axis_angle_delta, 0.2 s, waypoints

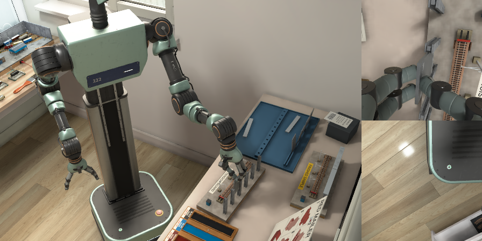R 99 -241 670, 0 0 -100, -1 100 0, 126, tips 0 -75 146, 12 74 147, -12 74 147. L 636 280 938, 23 12 -97, -85 -45 -26, 0, tips 0 5 144, 12 -11 147, -12 -11 148. Base. Camera 1527 -369 2139, -70 33 -64, 46 89 -4

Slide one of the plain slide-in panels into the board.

right position: 0.0 0.0 0.0
left position: 0.0 0.0 -2.5; rotation: -0.50 -0.84 -0.19 0.1; thumb: 0.0 -0.4 -0.3; index: 0.0 0.6 -0.2; middle: 0.0 0.6 -0.2
base: 0.0 0.0 0.0
